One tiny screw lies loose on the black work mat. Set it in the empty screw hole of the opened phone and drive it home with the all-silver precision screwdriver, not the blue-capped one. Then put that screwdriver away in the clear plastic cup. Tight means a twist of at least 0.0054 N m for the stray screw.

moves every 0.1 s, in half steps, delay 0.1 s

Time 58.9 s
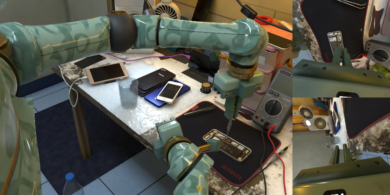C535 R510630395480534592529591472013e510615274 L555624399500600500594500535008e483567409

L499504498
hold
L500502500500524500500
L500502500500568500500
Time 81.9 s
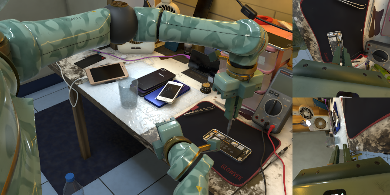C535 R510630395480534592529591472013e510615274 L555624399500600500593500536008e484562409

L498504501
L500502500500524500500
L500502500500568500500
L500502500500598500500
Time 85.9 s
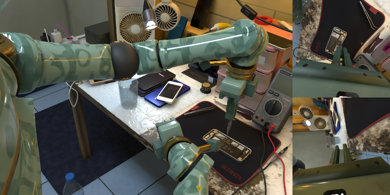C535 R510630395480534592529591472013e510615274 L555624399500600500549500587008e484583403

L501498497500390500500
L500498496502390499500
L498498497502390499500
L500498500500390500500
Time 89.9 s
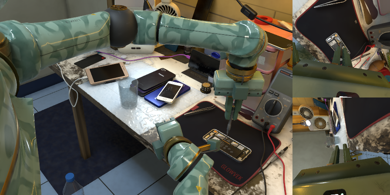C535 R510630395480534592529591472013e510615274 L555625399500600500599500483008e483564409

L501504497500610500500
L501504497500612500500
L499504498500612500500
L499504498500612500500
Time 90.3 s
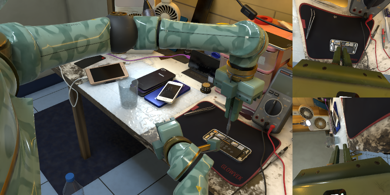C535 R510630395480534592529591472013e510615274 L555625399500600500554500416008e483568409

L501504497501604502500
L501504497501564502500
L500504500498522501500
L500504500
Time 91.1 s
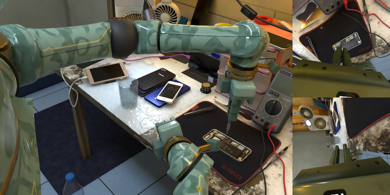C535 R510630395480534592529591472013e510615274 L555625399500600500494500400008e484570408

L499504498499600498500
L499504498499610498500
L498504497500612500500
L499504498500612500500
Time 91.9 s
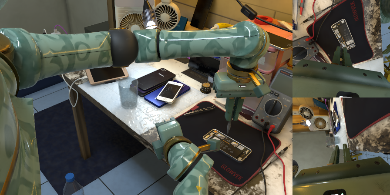C535 R510630395480534592529591472013e510615274 L555625398500600501400500505008e484576406

L499504498498588501500
L497504499499542498500
hold
L500504500498502501500
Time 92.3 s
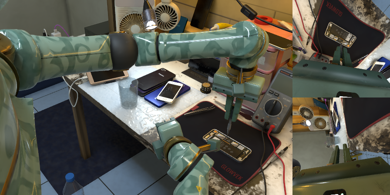C535 R510630395480534592529591472013e510615274 L555625398501600500415500552008e483578406

hold
hold
hold
L500494500
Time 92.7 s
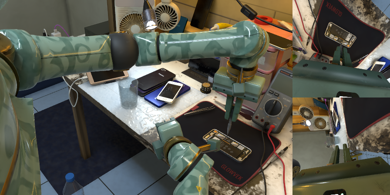C535 R510630395480534592529591472013e510615274 L555625398500600500415500553008e484578405

L498488501
L492476503
L481466507501500497500
L466458517502500496500
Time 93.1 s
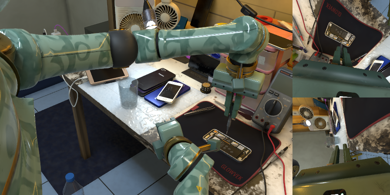C535 R510630395480534592529591472013e510615274 L554621399500600500415500553008e483577406

L447456528501500494500
L435458539501500494500
L425462542503500493500
L419464544503500493500
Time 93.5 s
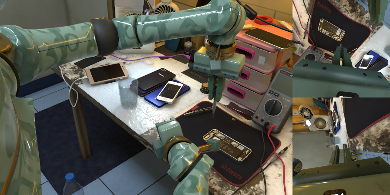C535 R510630395480534592529591472013e510615274 L542612406505600502415503553008e472573416

L412466548502500492500
L414466547502500492500
L418464547501500494500
L418464547501500494500
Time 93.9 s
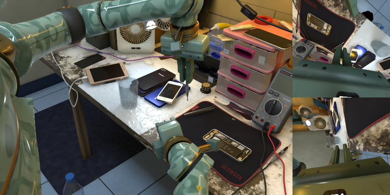C535 R510630395480534592529591472013e510615274 L524605416512599504415508553008e451569425

L415466549503500493500
L414472547503500493500
L415480546501500494500
L415492546
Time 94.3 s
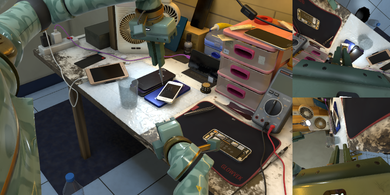C535 R510630395480534592529591472013e510615274 L506598426517598506416511553008e429563428

L414500547
L421502543500500500500
L434504534
L454504524
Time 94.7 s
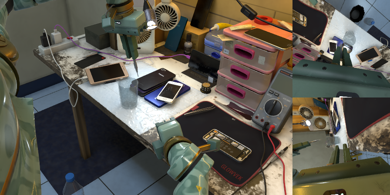C535 R510630395480534592529591472013e510615274 L488598436518598506416512553008e409552425

L470502516
L484502508
hold
hold
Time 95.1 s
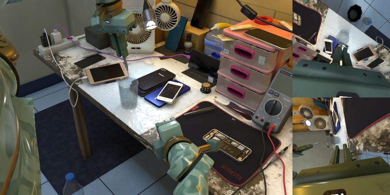C535 R510630395480534592529591472013e510615274 L483599439518598506416512553008e402547422

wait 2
L499504498
L496510498
L496522498
L497534499
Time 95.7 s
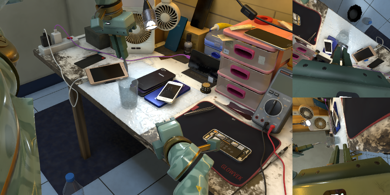C535 R510630395480534592529591472013e510615274 L482600439518598506416512553008e402547421

L502546499
L504554500
L506556501
L507552503
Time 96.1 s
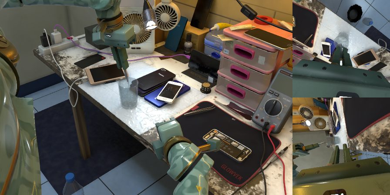C535 R510630395480534592529591472013e510615274 L483610439518598506416512553008e402548422

L507544503
L507538500
L506526501
L503516501
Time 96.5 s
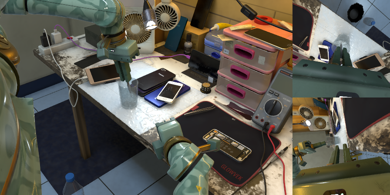C535 R510630395480535592529591472013e510615274 L484621439518598506416512553008e405551423

hold
hold
hold
L500500500
L500504500
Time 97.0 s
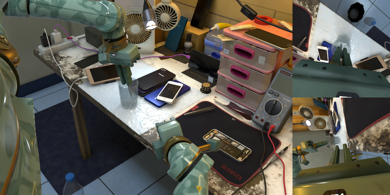C535 R510630395480534592529591472013e510615274 L485623439518598506416512553008e406551424

L500506500
L500506500
L502506499
L500498500
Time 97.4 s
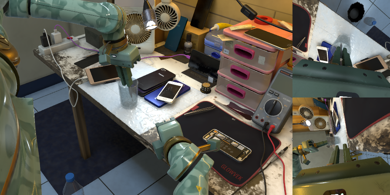C535 R510630395480534592529591472013e510615274 L485624440518598506416512553008e406552424

hold
hold
L499498498
hold
hold
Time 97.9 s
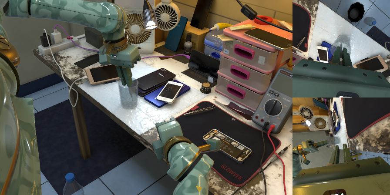C535 R510630395480534592529591472013e510615274 L485624440518598506416512553008e406552424

L499500498500500500510
hold
hold
L499498498
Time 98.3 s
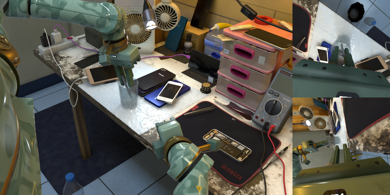C535 R510630395480534592529591472013e510615274 L485624440518598506416512553018e406552424

hold
hold
L499492498
L497486499
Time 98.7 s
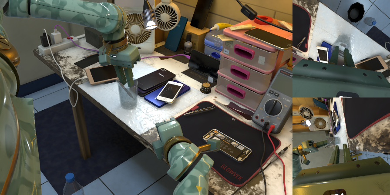C535 R510630395480534592529591472013e510615274 L485624440518598506416512553018e406552424

L494474499
L493462497
L491452494
L488444496
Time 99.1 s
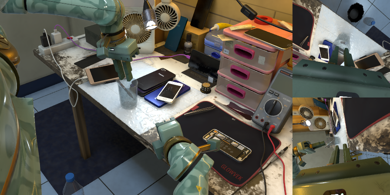C535 R510630395480534592529591472013e510615274 L484617439518598506416512553018e404550423

L488440496
L490442495
L492452495500500500500
L492460498
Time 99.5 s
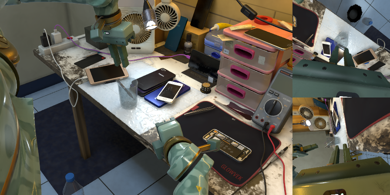C535 R510630395480534592529591472013e510615274 L481605438518598506416512553018e401546421

L493472497
L496482498
hold
L500496500
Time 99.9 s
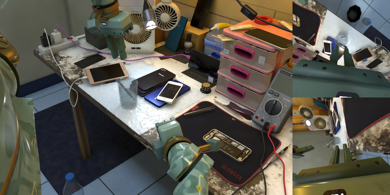C535 R510630395480534592529591472013e510615274 L480599438518598506416512553018e400545420

hold
hold
R497490492500500500537 L499498498500500500540
R493480485 L499494498500500500540
R487464472 L499488498500500500540
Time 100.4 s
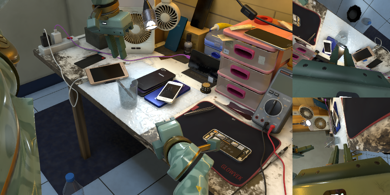C535 R509630395480535592529591472032e510615274 L480599438518598506416512553020e400545420

R482448460 L500484500
R479440454 L500482500
R480442456 L499482498
R484456467 L499486498
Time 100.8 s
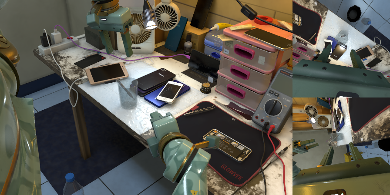C535 R506620387480534592529591472050e512617267 L480596438518598506416512553060e400545420

R490472480 L500492500
hold
R499496498
L499498498
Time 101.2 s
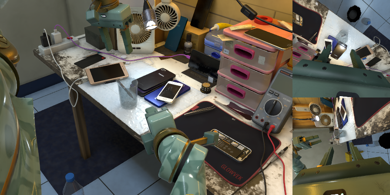C535 R504613382480534592529592472050e513618264 L481595438518598506416512553060e400545420

hold
hold
hold
hold
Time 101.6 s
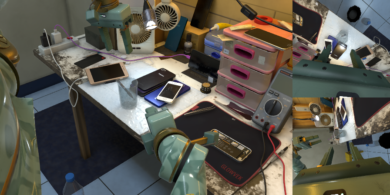C535 R504613382480534592529592472050e514618264 L480594438518598506416512553060e400544420

hold
hold
hold
hold
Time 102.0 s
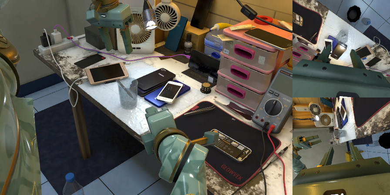C535 R504613382480534592529592472050e514618264 L480594438518598506416512553060e400544420

done
